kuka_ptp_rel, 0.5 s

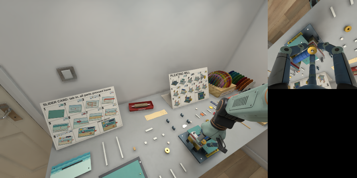R joints 33 3 126 8 42 -80, 287 -191 125, 1 0 -100, 75 66 1, 34, tips 0 -25 147, 22 12 147, -22 13 147. Torso joints 227. Base. Camera 62 202 668, 79 -8 -60, -10 -100 0

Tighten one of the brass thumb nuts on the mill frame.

GRIP(7.5)
SET_thumb({thumb_x 0.0, thumb_y 9.5, thumb_z -4.0})
SET_index({index_x -13.2, index_y -7.7, index_z -6.7})
SET_middle({middle_x 11.9, middle_y -7.1, middle_z -6.1})
